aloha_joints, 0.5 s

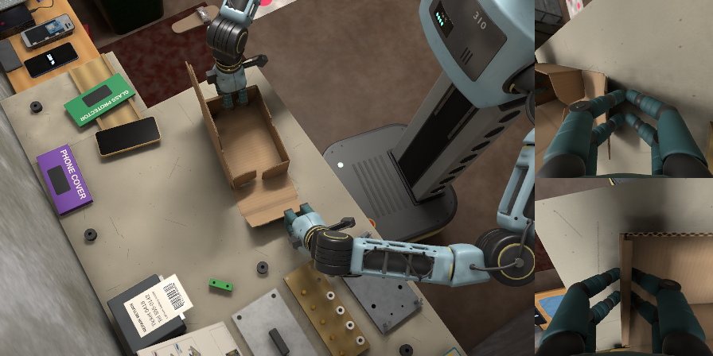R joints 95 29 -119 77 104 -62 -48, 541 -157 38, 0 7 -100, -2 100 7, 2, tips 18 -9 130, 19 9 130, -19 9 130, -19 -10 130. L joints 47 49 -57 84 96 -70 -68, 506 185 30, 1 -57 -82, -2 82 -57, 0, tips 18 10 131, 19 -5 129, -19 -6 129, -19 10 131. Torso joints 703. Base. Camera 745 471 1114, -18 -35 -92, -93 35 5
[0.816, 0.857, -0.987, 1.468, 1.669, -1.229, -1.186, 0.00, 0.018, 0.010, 0.131, 0.019, -0.005, 0.129, -0.019, -0.006, 0.129, -0.019, 0.010, 0.131, 1.663, 0.510, -2.085, 1.349, 1.823, -1.084, -0.841, 0.02, 0.018, -0.009, 0.130, 0.019, 0.009, 0.130, -0.019, 0.009, 0.130, -0.019, -0.010, 0.130, 0.703, 0.000, 0.000, 0.000]

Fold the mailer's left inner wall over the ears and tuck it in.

[0.749, 0.797, -0.928, 1.426, 1.791, -1.172, -1.276, 0.24, 0.018, 0.018, 0.131, 0.019, -0.025, 0.132, -0.019, -0.019, 0.132, -0.019, 0.018, 0.131, 1.653, 0.504, -2.086, 1.345, 1.824, -1.077, -0.843, 0.00, 0.018, 0.017, 0.115, 0.019, -0.029, 0.099, -0.019, -0.030, 0.098, -0.019, 0.030, 0.099, 0.703, 0.000, 0.000, -0.001]
